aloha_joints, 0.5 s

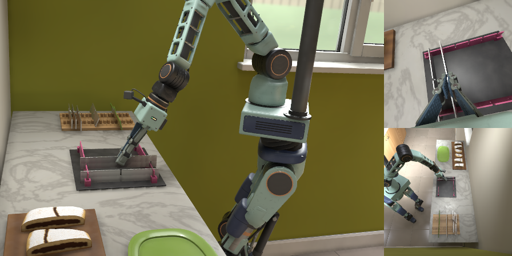R joints -35 40 25 113 91 -26 -76, 403 443 59, 43 25 -87, 50 -87 -1, 2. Torso joints 404. Camera -32 1671 567, 18 -94 -30, -97 -21 8
[-0.617, 0.692, 0.438, 1.966, 1.583, -0.448, -1.333, 0.02, 0.404]

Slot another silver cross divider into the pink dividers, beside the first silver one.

[-0.633, 0.740, 0.414, 1.953, 1.499, -0.441, -1.256, 0.00, 0.403]
